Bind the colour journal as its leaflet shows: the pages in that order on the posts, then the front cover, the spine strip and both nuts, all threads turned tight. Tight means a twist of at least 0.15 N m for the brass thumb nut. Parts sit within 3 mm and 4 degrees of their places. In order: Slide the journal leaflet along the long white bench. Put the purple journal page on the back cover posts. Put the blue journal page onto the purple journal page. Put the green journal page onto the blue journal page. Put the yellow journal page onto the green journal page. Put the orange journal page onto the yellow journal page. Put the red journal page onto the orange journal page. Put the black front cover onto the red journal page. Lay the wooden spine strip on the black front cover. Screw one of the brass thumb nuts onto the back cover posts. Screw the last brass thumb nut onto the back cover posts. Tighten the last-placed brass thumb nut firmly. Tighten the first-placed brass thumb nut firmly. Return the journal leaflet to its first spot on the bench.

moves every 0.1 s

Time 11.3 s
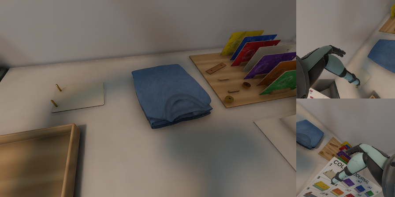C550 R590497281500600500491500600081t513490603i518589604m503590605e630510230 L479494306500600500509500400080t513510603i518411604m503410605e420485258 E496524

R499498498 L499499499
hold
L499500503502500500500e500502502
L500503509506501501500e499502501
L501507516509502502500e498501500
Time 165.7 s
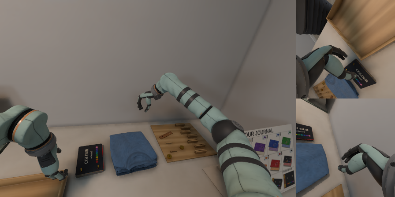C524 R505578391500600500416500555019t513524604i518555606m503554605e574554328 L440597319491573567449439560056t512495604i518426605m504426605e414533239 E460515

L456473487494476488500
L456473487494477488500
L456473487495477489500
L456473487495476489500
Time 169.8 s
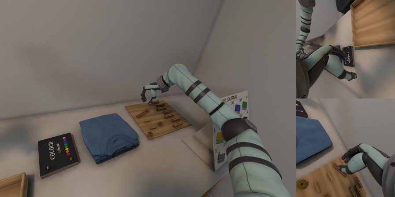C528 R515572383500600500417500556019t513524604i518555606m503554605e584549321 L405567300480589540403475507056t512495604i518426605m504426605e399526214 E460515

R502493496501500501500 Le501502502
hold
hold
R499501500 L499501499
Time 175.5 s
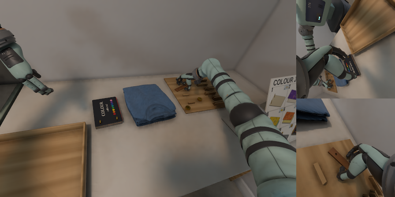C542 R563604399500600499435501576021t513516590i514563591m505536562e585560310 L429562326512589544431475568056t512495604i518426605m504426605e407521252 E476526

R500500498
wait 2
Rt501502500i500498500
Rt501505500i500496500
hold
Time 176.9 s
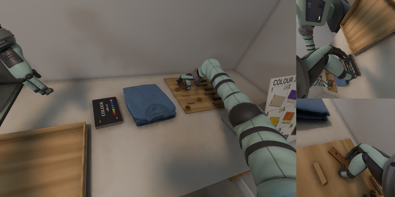C542 R563605399500600499435501576010t514523590i515554592m505536562e584560310 L429562326512589544431475568056t512495604i518426605m504426605e407521252 E476526

Rt500502499i500497498m500500498
Rm500500497
Rt501504499i501496499
Ri501495499m500500497
Rt501504499m500500497
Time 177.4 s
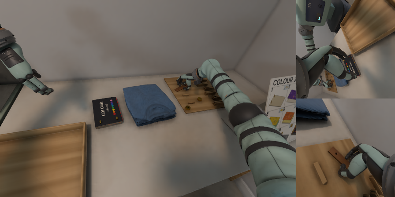C542 R563605399500600499435501576009t515523590i515554592m505536559e584560310 L429562326512589544431475568056t512495604i518426605m504426605e407521252 E476526

hold
R499497497m500500497
R499492497
R499484497
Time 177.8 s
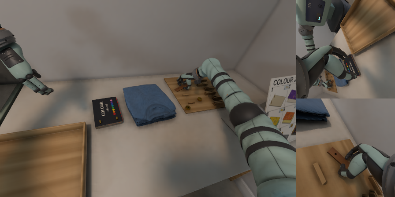C542 R563603399500600499435501576009t515523591i515553592m505536555e585560310 L429562326512589544431475568056t512495604i518426605m504426605e407521252 E476526

R494474493499501501500m500500498
R487468488497501503500
R477471479494502505500
R466477471493503507500t500505498m500501499
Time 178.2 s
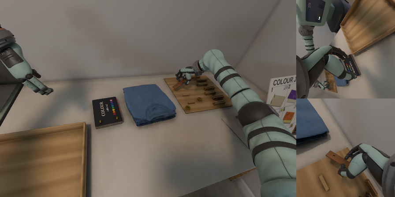C542 R555592393495600493437502577009t515523591i515553592m505536554e590557309 L428562326512589544431475568056t512495604i518426605m504426605e407521252 E476526

R459482466493503507500
R456485465494502506500
R454487465
R452488465499501500500
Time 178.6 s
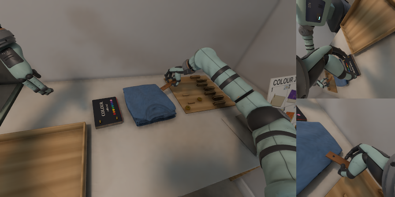C542 R538587379490599488439503579009t515523591i515553592m505537553e596557305 L429562326512589544431476568056t512495604i518426605m504426605e407521252 E476526

R451490465502501498500
R450492465505500496500
R450494465506501495500
R450496465507502495500
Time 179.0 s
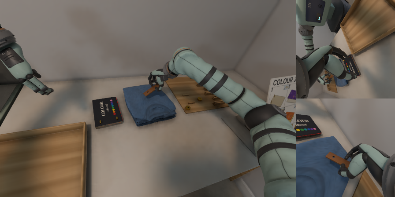C542 R515584363497600496441501581009t515524591i515553592m505537553e593556307 L429562326512589544431476568056t512495604i518426605m504426605e407521252 E476526

R450497464506503495500
R451498464505505496500
R453500464503506498500
R454501463501507499500
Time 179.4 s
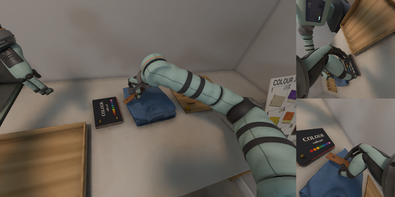C542 R495584347502600503448499585009t515524591i515553592m505537553e580557312 L429562326512589544431476568056t512495604i518426605m504426605e407521252 E476526

R454501462499509500500
R456502463498509501500
R463505468498508502500
R471509474498507502500
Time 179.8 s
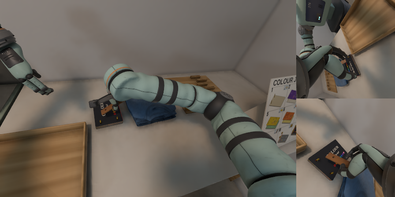C542 R477587333501600501459500591009t515524591i515553592m505537553e562557315 L429562326512589544431476568056t512495604i518426605m504426605e408521252 E476526

R483511484498505501500
R493511492499502501500
R499506497
hold
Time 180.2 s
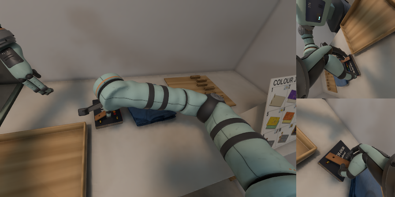C542 R474591329500600499462501592009t515524591i515553592m505537553e557559315 L429562326512589544431476568056t512495604i518426605m504426605e408521252 E476526

hold
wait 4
R501499500
hold
R501498500
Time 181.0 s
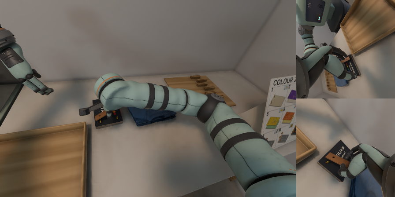C542 R474591330500600499462501592009t515524591i515554592m505537553e557559315 L429562326512589544431475568056t512495604i518426605m504426605e407521252 E476526

hold
hold
R502500497499500503500
R503502495498501507500
R504502493498501509500
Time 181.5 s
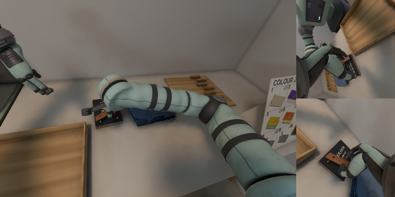C542 R475592329497600498462501592009t515524591i515554592m505537553e560561315 L429562326512589544431476568056t512495604i518426605m504426605e408521252 E476526

R504503493498500510500
R503503494498500508500t500504499i501495497
R502504495498500505500
R501504498
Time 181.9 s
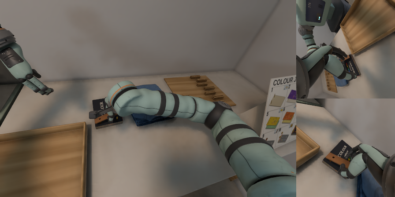C542 R475594327483598494463499593009t515523591i515553592m505537553e565565313 L429562326512589544431475568056t512495604i518426605m504426605e407521252 E476526

R501504499500500501500
R501504499
R501505499
R501505499
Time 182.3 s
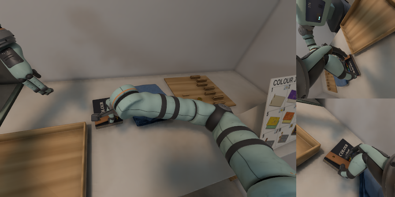C542 R476596327483598494462499593009t515523591i515553591m505537553e566567313 L429562326512589544431475568056t512495604i518426605m504426605e407521252 E476526

R501504499
R501504500
R501504499
R501504499
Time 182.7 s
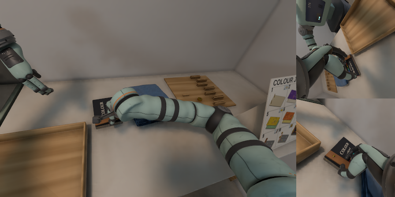C542 R476599327483598494463499593009t515523591i515553591m505537553e567568312 L429562326512589544431475568056t512495604i518426605m504426605e407521252 E476526

R500505499
R500504499
R501502499
hold
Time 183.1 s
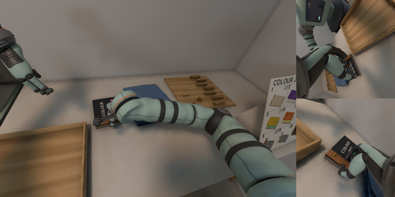C542 R476601327483598494463499593009t515523591i515553591m505537553e567570311 L429562326512589544431475568056t512495604i518426605m504426605e407521252 E476526

hold
hold
Rt500503498i500498499
R500497499t500501500i500499500
R500495499t500499500i500501500
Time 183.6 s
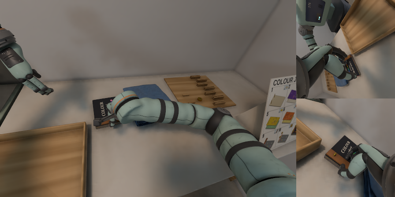C542 R476601327483598494463499593009t515523591i515553591m505537553e567570311 L429562326512589544431475568056t512495604i518426605m504426605e407521252 E476526

R500492499t500498500i500502500
R500485498t500497500i500503500
R500478499t499493500i499508500m500499503
R500476499t499493500i499509500m500500505
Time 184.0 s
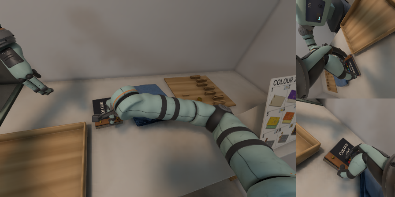C542 R476596327483598494462499593014t514520591i515556591m505537554e566567313 L429562326512589544431475568056t512495604i518426605m504426605e407521252 E476526

R501478499m500500505
R501487499t500498499i499504500m500500505
R500495499m500500505
hold
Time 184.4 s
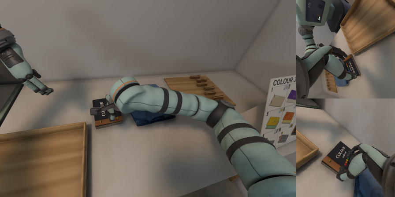C542 R476590327483598494463499593023t514515591i514564591m505537560e566563314 L429562326512589544431475568056t512495604i518426605m504426605e407521252 E476526

hold
Rm500500501
Rt500499503i500503504m500500503
Rt500492510i500511511m499501517
Rt501483514i502520513m498518536
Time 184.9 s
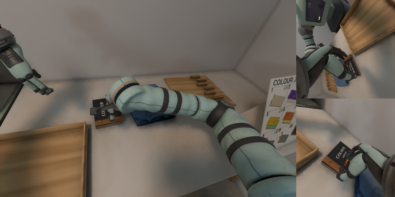C542 R476590327483598494463499593026t514513594i513568596m505536567e566563314 L429562326512589544431475568056t512495604i518426605m504426605e407521252 E476526

Rt500477510i503521508m498546539
Rt501482504i504513502m499546527
Rt498491500i503506500m500534509
Rt498496499m500518500
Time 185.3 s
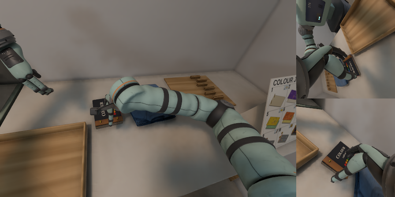C542 R476590327483598494463499593078t515492604i516588604m503577606e566563314 L429562326512589544431475568056t512495604i518426605m504426605e407521252 E476526

hold
hold
R518494503505502495500t500502501i500497501m500497500
R536490507510505490500t500508501i500492501m500490500
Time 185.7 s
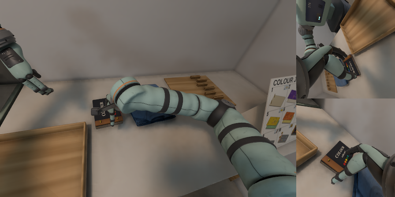C542 R479590328485599497464497593081t513490603i518587605m503588605e568562314 L429562326512589544431476568056t512495604i518426605m504426605e408521252 E476526

R547487510513506488500t500511501i500488500m500488500
R554486513513507486500t500511501m500488500
R557488514511507486500t500509500m500488500
R557490514508506488500t500506499i500495499m500493500
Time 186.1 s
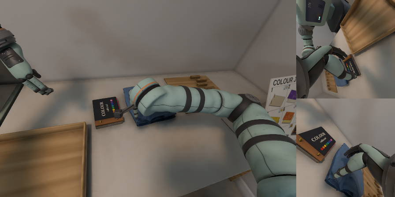C542 R501585335504599516471485595059t513503606i517575605m503574605e581554313 L429562326512589544431475568056t512495604i518426605m504426605e407521252 E476526

R558493516504504490500t500503498i500495500m500495500
R559496517500503492500t500507499i500494500m500497500
R559499518495502496500t500504500i500495500m500497500
R558502519491501499500t500505500
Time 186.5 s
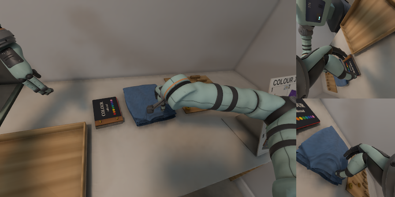C542 R527584343515598516474488596047t513509604i517569605m503568605e602546303 L429562326512589544431476568056t512495604i518426605m504426605e407521252 E476526

R558503520489501503500m500498500
R557503521489501506500t500507500i500495500m500497500
R555503521492502508500t500501500i500499500m500499500
R550503520496504509500i500501500m500501500
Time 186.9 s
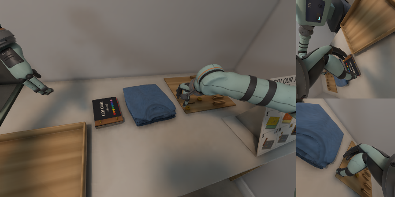C542 R551586352508600501476501597039t513513604i517565605m503566605e617533288 L428562326512589544431475568056t512495604i518426605m504426605e407521252 E476526

R537509514499504507500
R522517508501502504500
R510519503501501502500
R503517500
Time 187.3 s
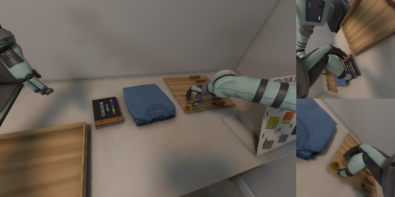C542 R562593357500600500479500598043t513511604i517567605m503567605e619530284 L428562326512589544431475568056t512495604i518426605m504426605e407522252 E476526

R499509499
R499501498
hold
hold
